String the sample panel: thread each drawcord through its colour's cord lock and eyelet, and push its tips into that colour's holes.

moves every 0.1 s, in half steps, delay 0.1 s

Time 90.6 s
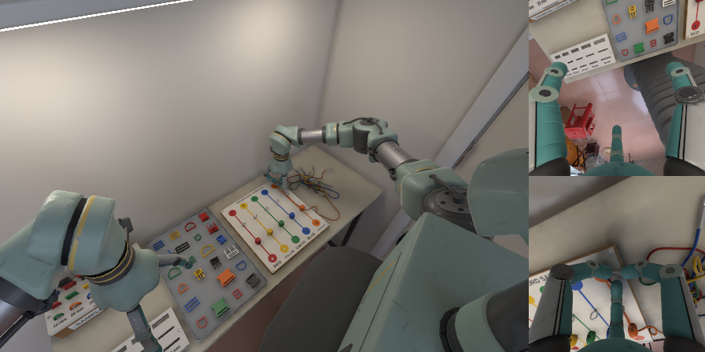C547 R511690417498600501598502481016t500484632i514508633m486508633e575609391 L447617281500600500561500579142t500582647i571459647m429459647e424562215

hold
hold
Rm500501501
hold
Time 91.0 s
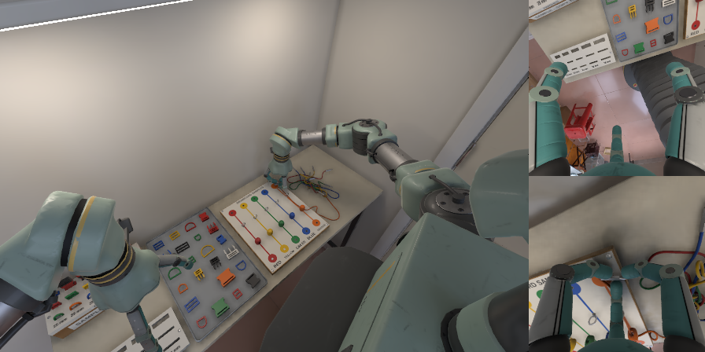C547 R512691417498600502598502481016t500484632i514508633m486507632e575610391 L447617281500600500561500579142t500582647i571459647m429459647e424562215

Rt500504500i496498500m503499501
Rt500505500m504498501
Ri495498500
Rt500504500i500500499m504498500
Rt500504500m500501500
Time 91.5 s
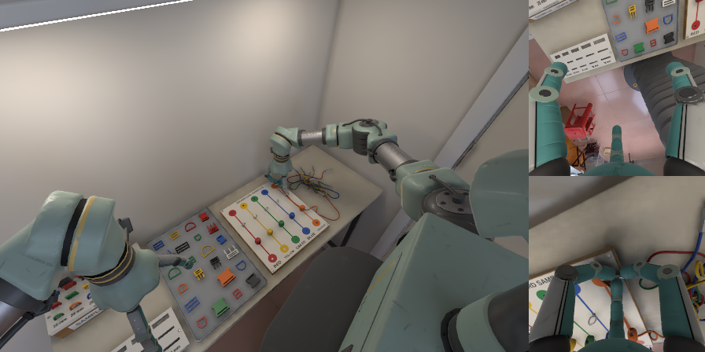C547 R512691417498600502598502481009t500489632i512507634m489506632e575610391 L447617281500600500561500579142t500582647i571459647m429459647e424562215

Rt500505500
Rt500500499i496498498m502499499
Rt500501498i493496496m505496497
Rt500501498
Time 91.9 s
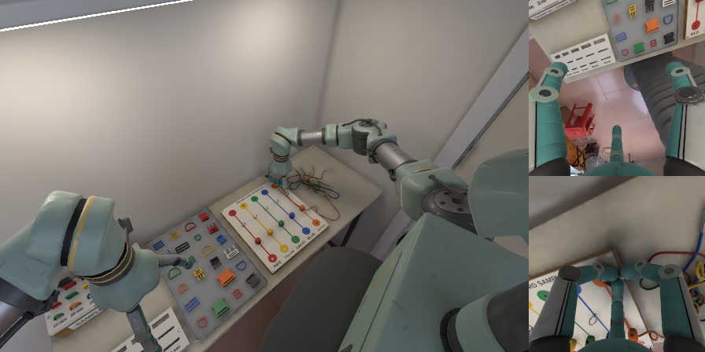C547 R511691417498600502598502481008t500491632i513507633m490507632e575610391 L447617281500600500561500579142t500582647i571459647m429459647e424562215

hold
R500498496
R498496495
R498492495
R500488496
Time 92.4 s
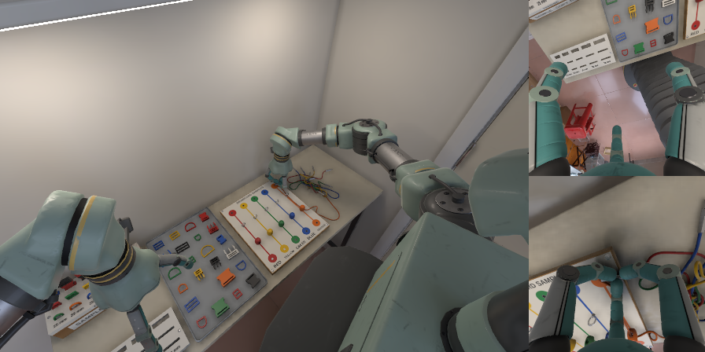C547 R512691417498600502598502481007t500491632i512506633m490506632e575610391 L447617281500600500561500579142t500582647i571459647m429459647e424562215

R500480496500496500500
R500460496502484501500
R501444492504466502500
R501452487503434499500
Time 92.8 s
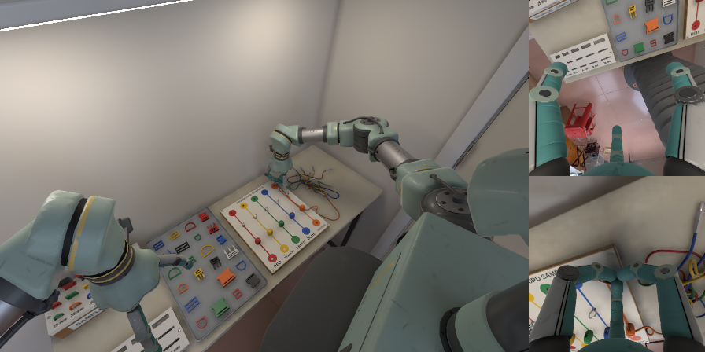C547 R511687417498600502599503487005t500491632i509504631m490506632e576608391 L447617281500600500561500579142t500582647i571459647m429459647e424562215

R500476485500408496500
R497496483498390495500
R497502483500386496500
R499502482499384497500
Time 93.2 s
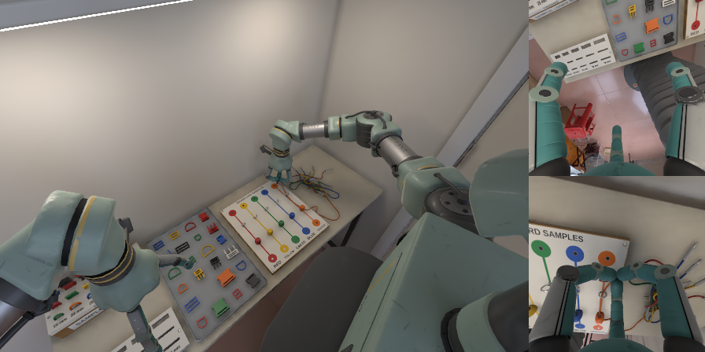C547 R511683414499600501591501542005t500491632i509504631m490506632e577604392 L447617281500600500561500579142t500582647i571459647m429459647e424562215

R500500480501384498500
R500500480501384498500
R498500479501384498500
R497502481498384499500
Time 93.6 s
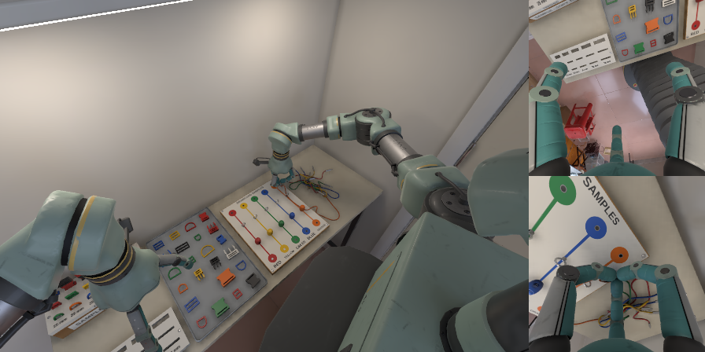C547 R511684411499600501540499592005t500491632i509504631m490506632e576602392 L447617281500600500561500579142t500582647i571459647m429459647e424562215

R496504485498388499500
R487514494498404499500
R479522504500428500500
R475528513500458500500
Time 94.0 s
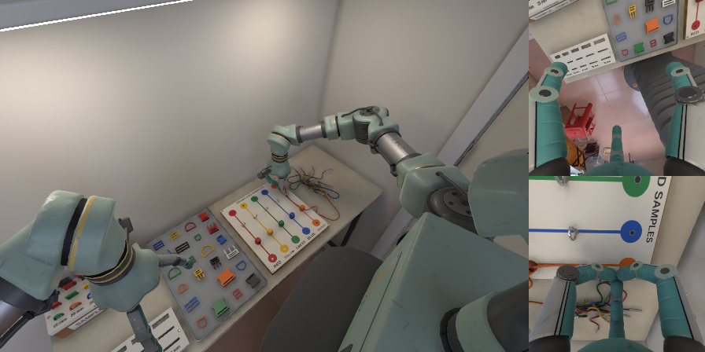C547 R509686410500600500475500597005t500491632i509504631m490506632e574600392 L447617281500600500561500579142t500582647i571459647m429459647e424562215

R476524515
R477516516
R479510513
hold
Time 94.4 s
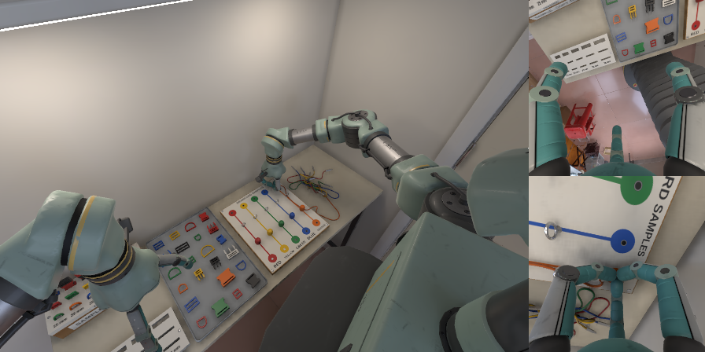C547 R505690413500600499463501593005t500491632i509504631m490506632e567603391 L447617281500600500561500579142t500582647i571459647m429459647e424562215

hold
hold
Rt500502499i497500499m504498498
Rt500501500i499500500m501499500
Rt500499500i501500500m499500500
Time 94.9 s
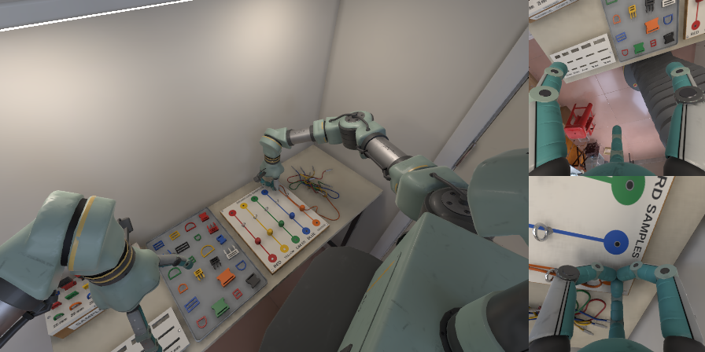C547 R504691413500600499463500593005t500491632i509504631m490506632e565604391 L447617281500600500561500579142t500582647i571459647m429459647e424562215

Rt500497500i502501500m498501500
R501498498t500496500i504502500m497502500
Rt500496500m497502500
Rt500496500i502502500m498501500
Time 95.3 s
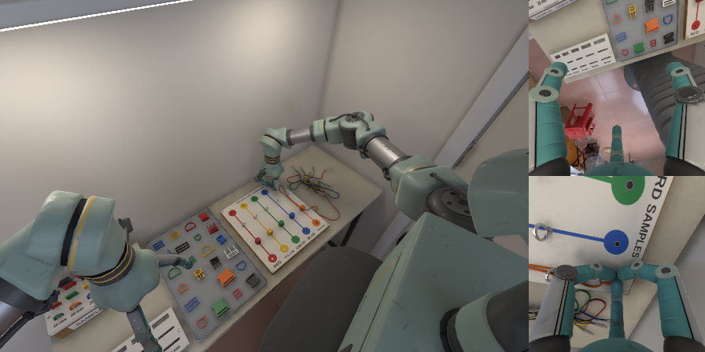C547 R504691413500600500463500593009t500488632i511504631m488507632e565604391 L447617281500600500561500579142t500582647i571459647m429459647e424562215

hold
R501494498t500497500
R501478498500502500500
R502462496500510500500t500499500
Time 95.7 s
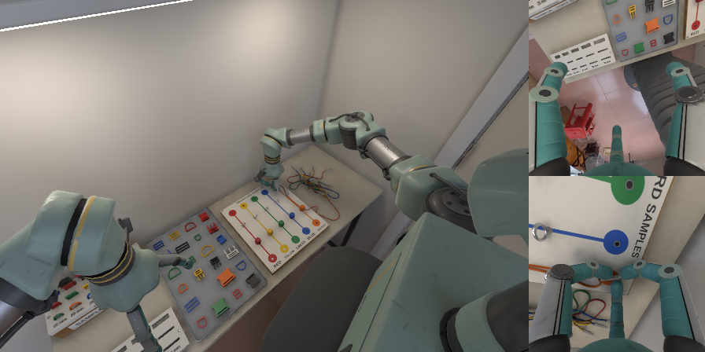C547 R504691413500600500463500593014t500484632i513506631m487508632e565604391 L447617281500600500561500579142t500582647i571459647m429459647e424562215

R505464494500532500500i501501501
R507478490501554498500t500501500
R508490488501568498500i501502501
R508496488500572500500m500500501
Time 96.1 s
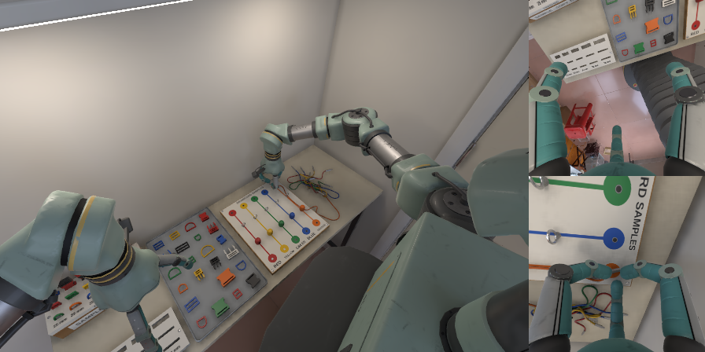C547 R504686413500600500479500598015t500483632i513507632m487508632e567601392 L447617281500600500561500579142t500582647i571459647m429459647e424562215

R509496489500572500500
R509496489500572500500
R508496486500572500500
R508496488500572500500
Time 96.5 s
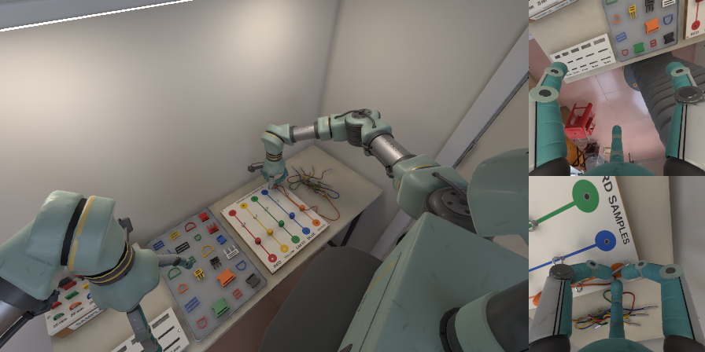C547 R505686411500600500524500597016t500484632i514508632m486508633e569602392 L447617281500600500561500579142t500582647i571459647m429459647e424562215

R508496488500572500500
R509496489500574500500
R509496489502574501500
R510496487500572500500
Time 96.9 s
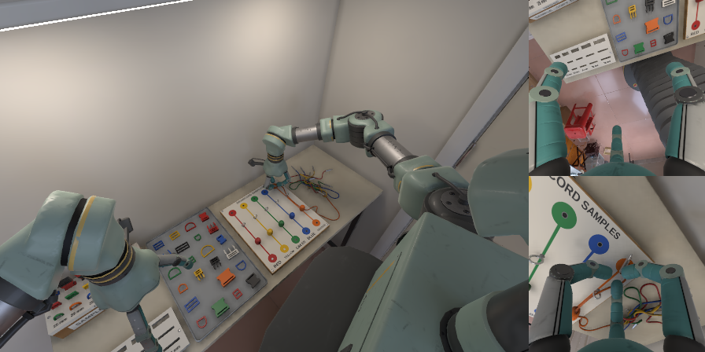C547 R507686409500600500565500576016t500484632i514508632m486508633e572604392 L447617281500600500561500579142t500582647i571459647m429459647e424562215

R508496488500572500500
R508496488500572500500
R508496488500572500500
R509496489500572500500
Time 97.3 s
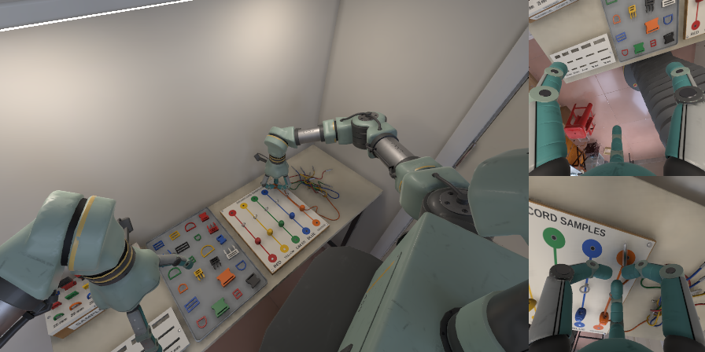C547 R508685408500600500592500540016t500484632i514508632m486508633e574605392 L447617281500600500561500579142t500582647i571459647m429459647e424562215

R508494488500574500500
R508496488500572500500
R508496488500562500500
R507496490500550500500
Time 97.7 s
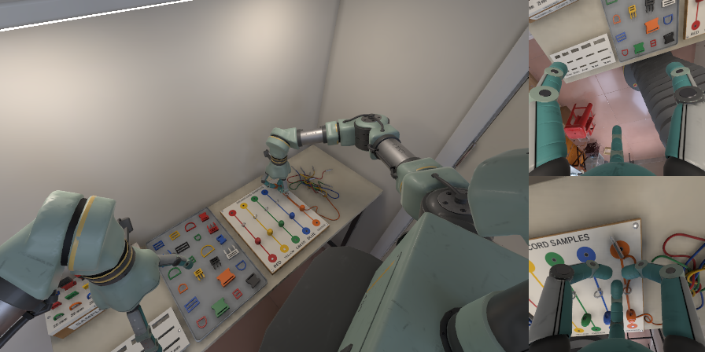C547 R509685406500600500600500495016t500484632i514508632m486508633e576606391 L447617281500600500561500579142t500582647i571459647m429459647e424562215

R505496494500530500500
hold
hold
hold
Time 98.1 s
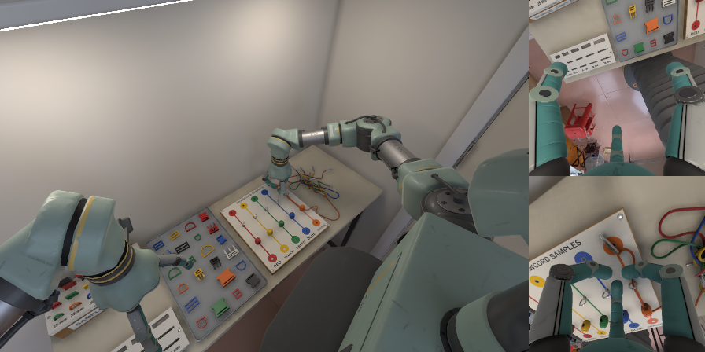C547 R510685405500600500596500472016t500484632i514508632m486508633e578607391 L447617281500600500561500579142t500582647i571459647m429459647e424562215

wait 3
R499498506500472500500
R499500513500444500500
R498502519502422501500
R497502521502416501500
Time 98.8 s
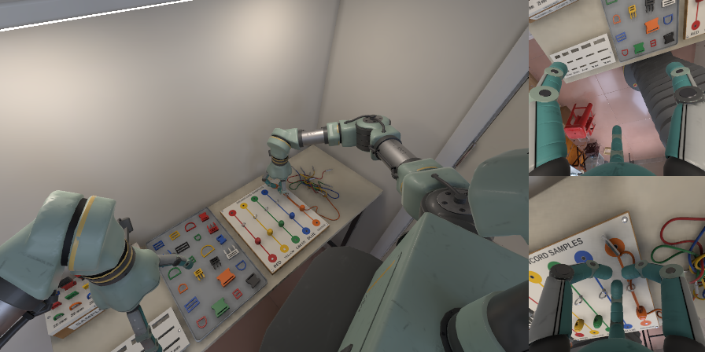C547 R510685406500600500599500487016t500484632i514508632m486508633e577607391 L447617281500600500561500579142t500582647i571459647m429459647e424562215

R496502523502412501500
R496502523501410498500
R497502521500410500500
R497502521500412500500
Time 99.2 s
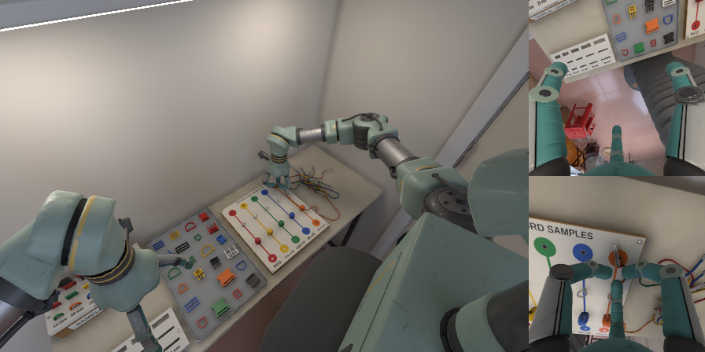C547 R509686410500600500592500540016t500484632i514508632m486508633e574605392 L447617281500600500561500579142t500582647i571459647m429459647e424562215

R499500517500424500500
R499500513502440501500
R499498506502464501500
hold
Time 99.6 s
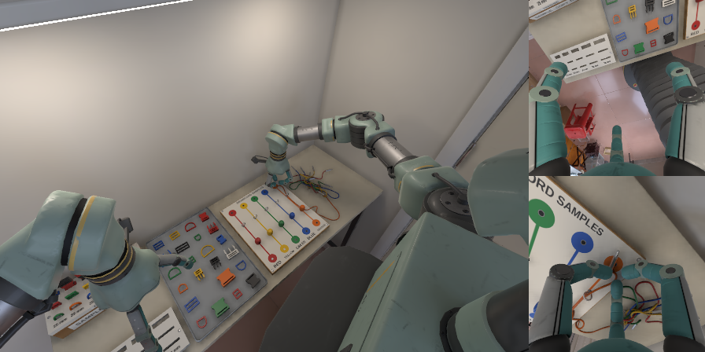C547 R509687414500600500562500578016t500484632i514508632m486508633e572604392 L447617281500600500561500579142t500582647i571459647m429459647e424562215

R501496498500496500500
hold
hold
R487504499
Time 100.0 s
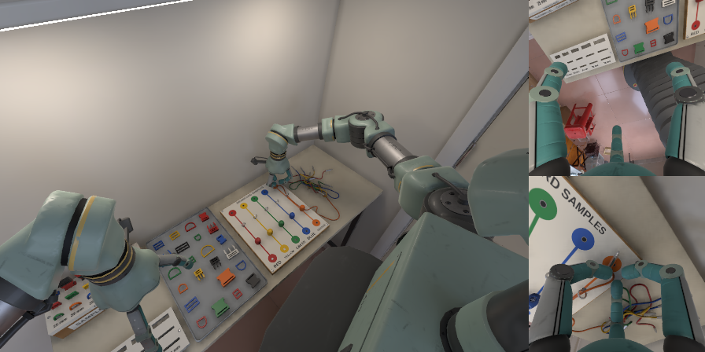C547 R509687415500600500556500583016t500484632i514508632m486508633e572604392 L447617281500600500561500579142t500582647i571459647m429459647e424562215

R477512498
R477518498
R487518499
R496512498
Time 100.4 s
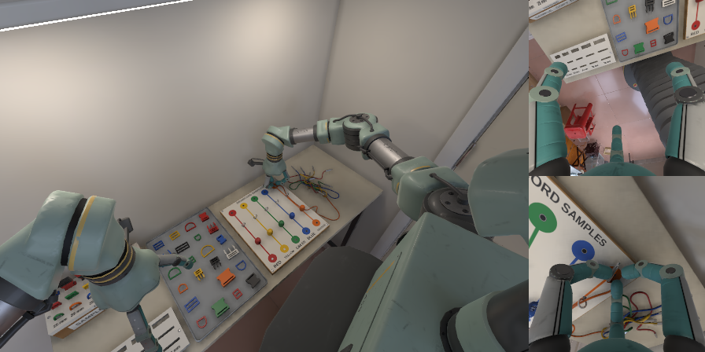C547 R505690415500600500556500583016t500484632i514508632m486508633e568605391 L447617281500600500561500579142t500582647i571459647m429459647e424562215

hold
hold
Rm499500500
hold
Rt500504501i497498501m503498501
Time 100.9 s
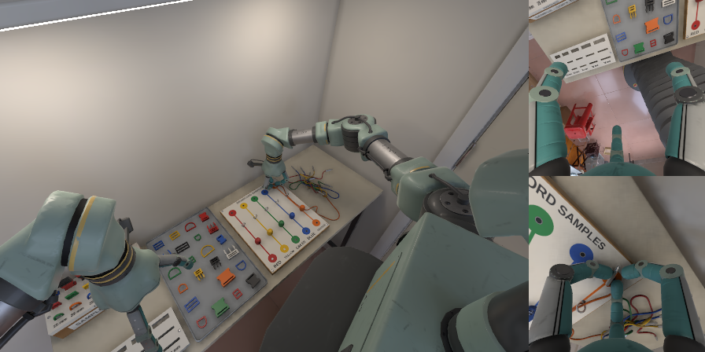C547 R505691415500600500556500583015t500484632i514508632m487508632e567606391 L447617281500600500561500579142t500582647i571459647m429459647e424562215

Ri496498501
Rt500504501m504498501
Rt500505500i496497500m504498500
Rt500499500i496497500m504497500
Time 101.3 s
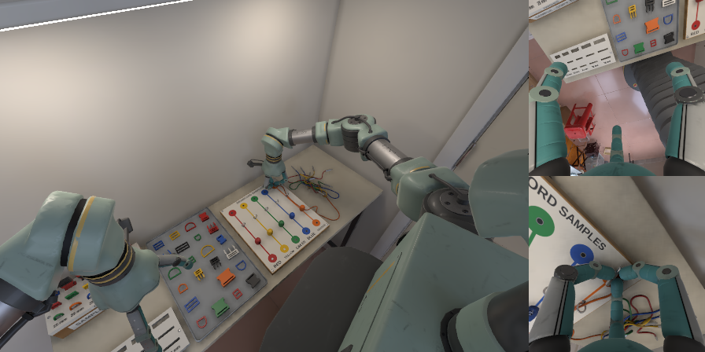C547 R505691415500600500556500583008t500488633i510506633m490506633e567606391 L447617281500600500561500579142t500582647i571459647m429459647e424562215

Rt500499500i495497500m504497500
Ri495496500m504497500
Rt500501499i499499499m501499499
Rt500504498i498498497m503498497
Rt500505497i496497496m504497496
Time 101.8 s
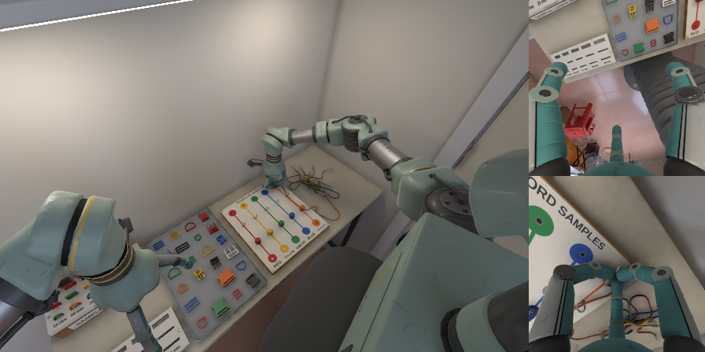C547 R505691415500600500556500583004t500487633i507504634m493504633e567606391 L447617281500600500561500579142t500582647i571459647m429459647e424562215

R502500496
hold
hold
R502496496
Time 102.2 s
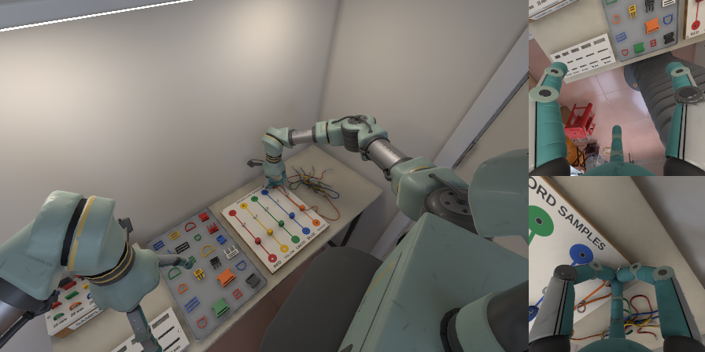C547 R505691415500600500556500583003t500488632i507505633m493505632e567606391 L447617281500600500561500579142t500582647i571459647m429459647e424562215

R502494496
R502488496
R500482496500498500500
R494464484500486500500t500503498i497497497m504498497
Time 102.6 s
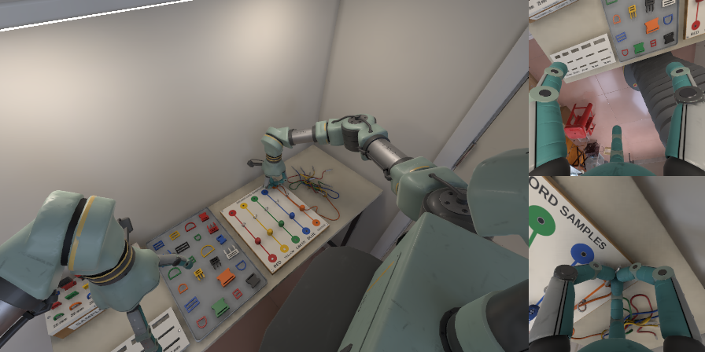C547 R505690415500600500556500583003t500488632i507505633m493505632e567606391 L447617281500600500561500579142t500582647i571459647m429459647e424562215

R485454469500474500500t500502499i497498498m503498498
R470472460500464500500
R459508460500464500500
R457530474500474500500
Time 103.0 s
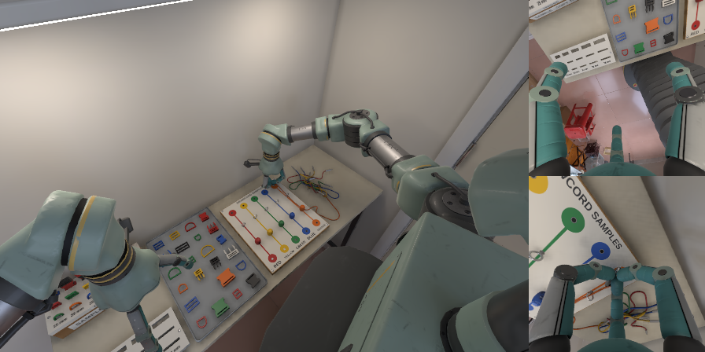C547 R502685410500600500542500591003t500488632i507505633m493505633e567603391 L447617281500600500561500579142t500582647i571459647m429459647e424562215

R462530492502488501500
R469518506505496504500
R475512506505500504500
R487504505
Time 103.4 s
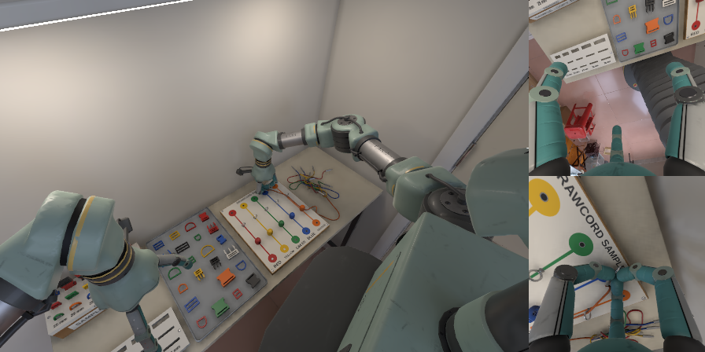C547 R494690409499600501534499594003t500488632i507505633m493505633e560606390 L446617281500600500561500579142t500582647i571459647m429459647e424562215

hold
R499498497502500501500
hold
hold
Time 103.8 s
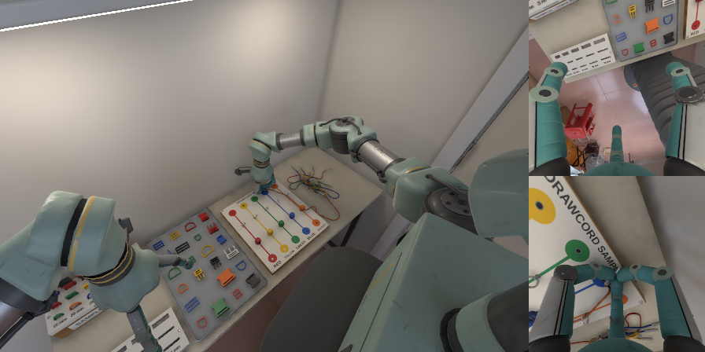C547 R493691409498600502534498594003t500488632i507505633m493505633e558607389 L447617281500600500561500579142t500582647i571459647m429459647e424562215

Ri498498498
Rt500501499i499499499m501499499
Rt500499500i501500500m499500500
Rt500498500i502501500m498501500
Rt500496500i503502500m497502500
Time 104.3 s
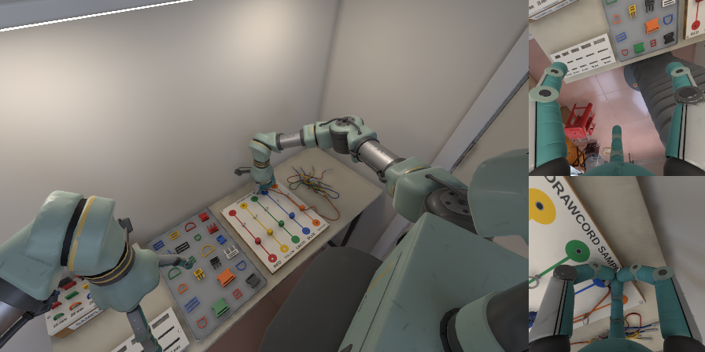C547 R493691409498600503534498594004t500487632i507505632m492505633e558607389 L447617281500600500561500579142t500582647i571459647m429459647e424562215

Rt500495500i504503500m496503500
Ri504502500m496502500
Rt500497500m496502500
R503494499m498501500
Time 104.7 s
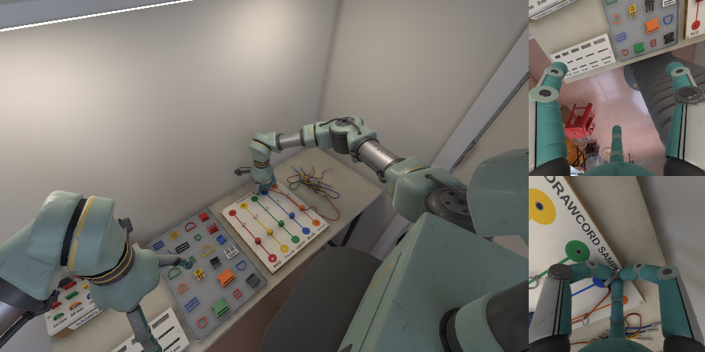C547 R493691409498600503534498594013t500483632i511508632m489507632e558607389 L447617281500600500561500579142t500582647i571459647m429459647e424562215

R503480499
R510464498500502500500i501501500m499501500
R527464493498508499500t500502500i502501500m499500500
R549474489496516498500i502500500
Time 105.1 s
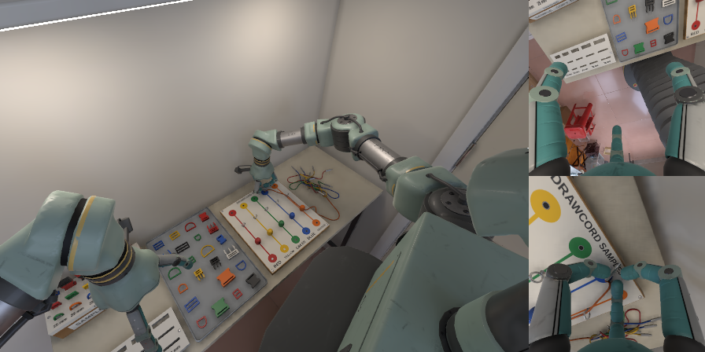C547 R494687409498600503535498594016t500482632i512508632m487508632e559605390 L447617281500600500561500579142t500582647i571459647m429459647e424562215

R558484489495518496500
R551490490497516497500
R532494492
R513498495498504499500
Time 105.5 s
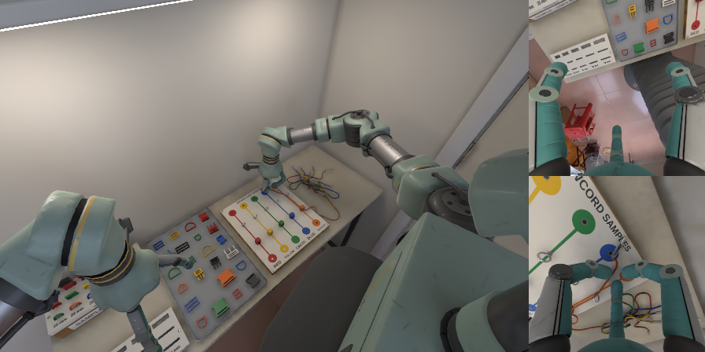C547 R503685407500600501544500590016t500484632i514508633m486508632e568603391 L447617281500600500561500579142t500582647i571459647m429459647e424562215

R503498497
hold
hold
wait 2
R493502497500480500500
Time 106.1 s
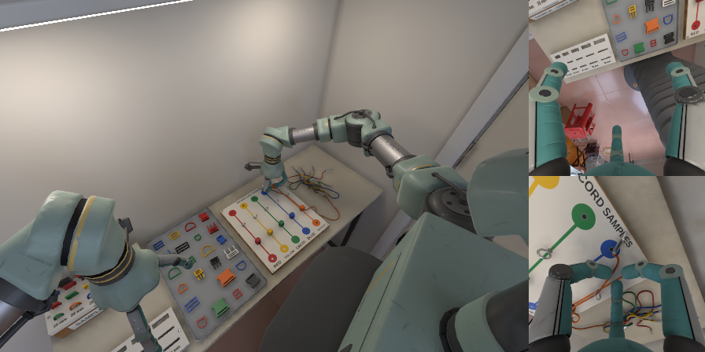C547 R504685407500600500545500589016t500484632i514508633m486508632e569603392 L447617281500600500561500579142t500582647i571459647m429459647e424562215

R486510496500460500500
R480516495500446500500
R482518496502446501500
R486520496502460501500
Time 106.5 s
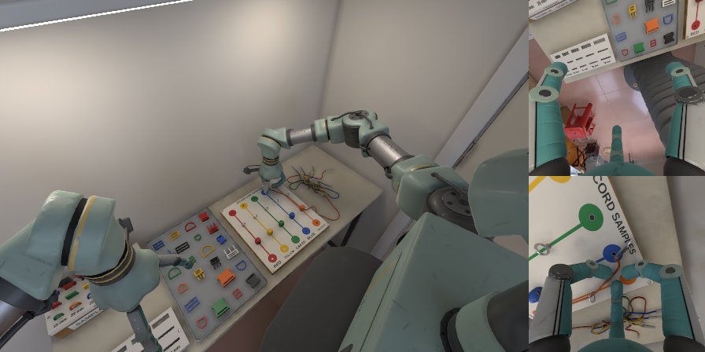C547 R502687407500600500527500596016t500484632i514508633m486508632e566603391 L447617281500600500561500579142t500582647i571459647m429459647e424562215

R493520497500478500500
R498514499500492500500
hold
hold
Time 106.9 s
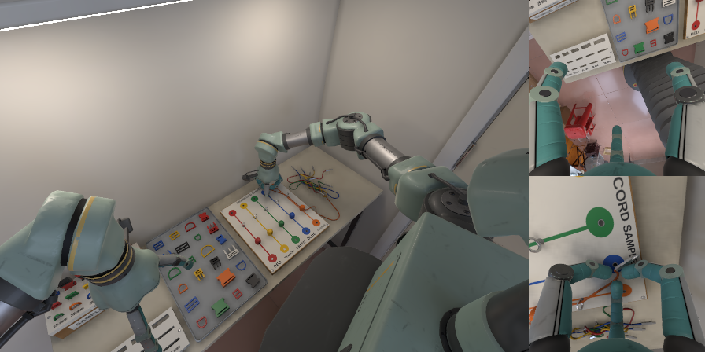C547 R500691407500600500509500600016t500484632i514508633m487507631e563605391 L447617281500600500561500579142t500582647i571459647m429459647e424562215

Rm499501502
hold
Rt500504500i496498500m502500502
Rm503499502
Rt500504501i496498500
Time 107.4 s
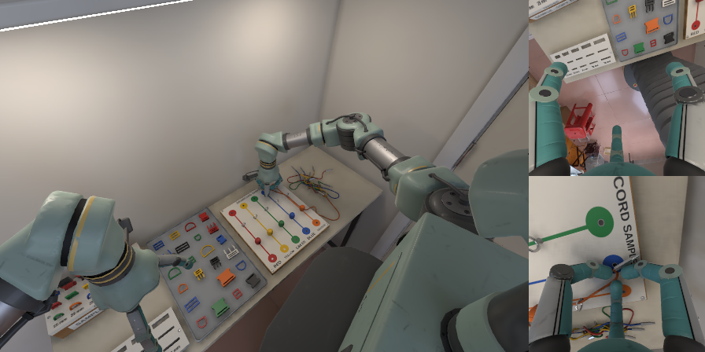C547 R500691407500600500508500600013t500486632i512507633m487507631e563605390 L447617281500600500561500579142t500582647i571459647m429459647e424562215

Rt500504501i496497500m503499502
Rt500504500i496497500m503499501
Rt500505500i496497500m503499502
Rt500505500i495498500m503499502
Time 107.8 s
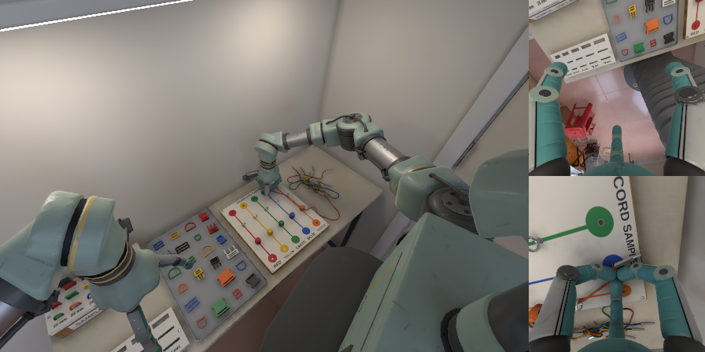C547 R500691407500600500508500600003t500491633i508504633m491504631e563605390 L447617281500600500561500579142t500582647i571459647m429459647e424562215

Rt500505500i495498500m501500502
Rt500506499i495497499m498502501
Rt500503497i496498497m502500499
Rt500505495i493495494m505497497
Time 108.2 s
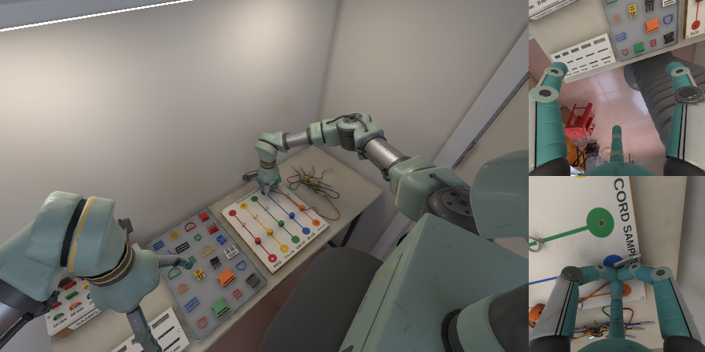C547 R500690407500600500508500600000t500493635i506505635m492504632e563605391 L447617281500600500561500579142t500582647i571459647m429459647e424562215

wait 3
R502500496t500506497
R502498496
R502494496
R501490498
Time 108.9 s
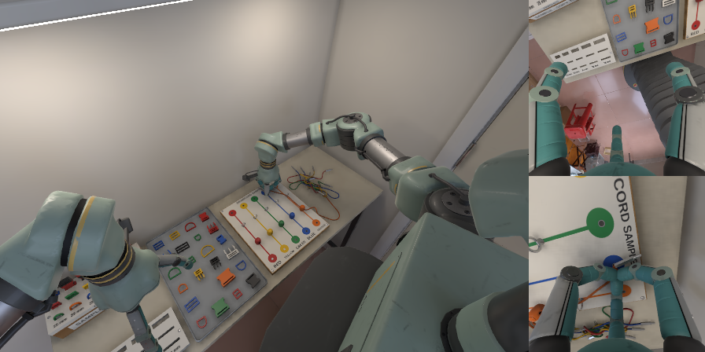C547 R500691407500600500508500600000t500493634i506505634m493504632e563605390 L447617281500600500561500579142t500582647i571459647m429459647e424562215

R503484499
R503468497
R506454496
R510444498500504500500
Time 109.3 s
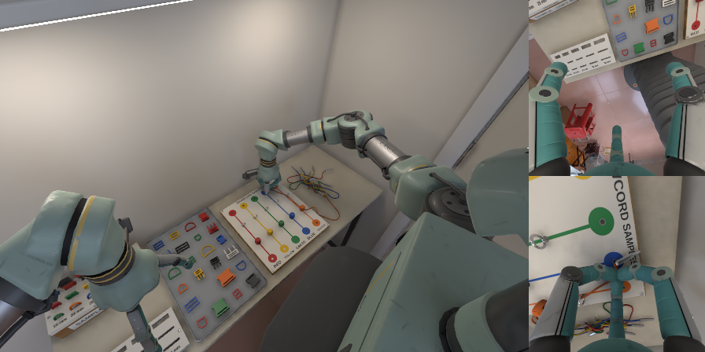C547 R500687407500600500509500600000t500493634i507505634m493504632e564603391 L447617281500600500561500579142t500582647i571459647m429459647e424562215

R516446503500510500500
R524458511500526500500
R531472518500540500500
R538484524500548500500
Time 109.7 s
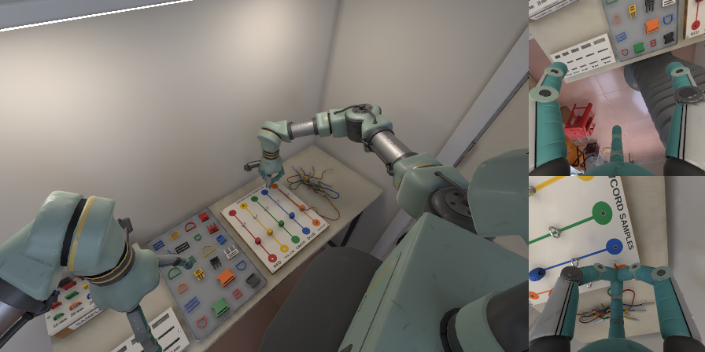C547 R503679408500600500518500598000t500493634i507505634m493504632e568598392 L447617281500600500561500579142t500582647i571459647m429459647e424562215

R534490522500546500500
R525494513500530500500
R511496505500514500500
hold
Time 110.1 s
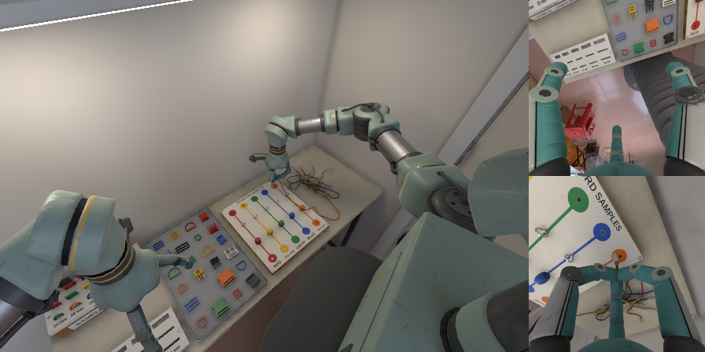C547 R508678412500600500542500591000t500493634i507505634m493504632e573598393 L447617281500600500561500579142t500582647i571459647m429459647e424562215

hold
hold
hold
hold
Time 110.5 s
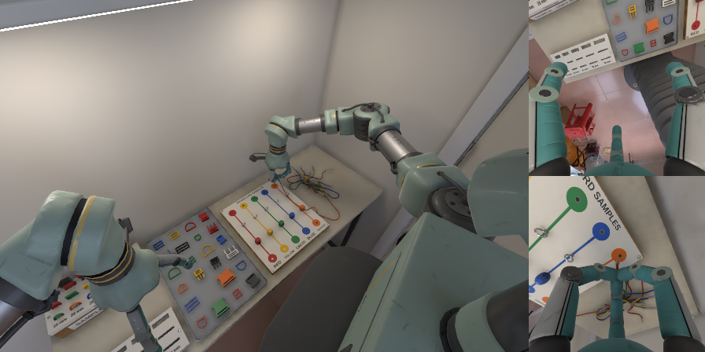C547 R508678412500600500542500591000t500493634i507505634m493504632e574598393 L447617281500600500561500579142t500582647i571459647m429459647e424562215

hold
hold
hold
hold
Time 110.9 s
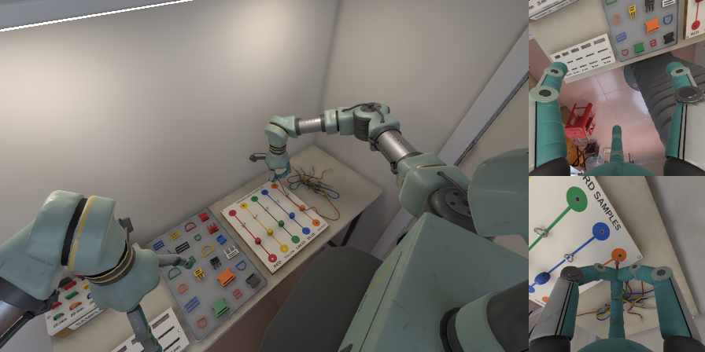C547 R508678412500600500542500591000t500493634i507505634m493504632e574598393 L447617281500600500561500579142t500582647i571459647m429459647e424562215

hold
hold
hold
R498504499
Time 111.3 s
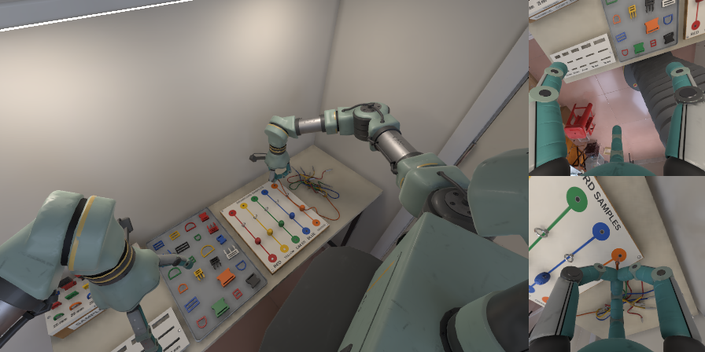C547 R508678412500600500542500591000t500493634i507505634m493504632e574598393 L447617281500600500561500579142t500582647i571459647m429459647e424562215

R497508503
R497508503
hold
hold
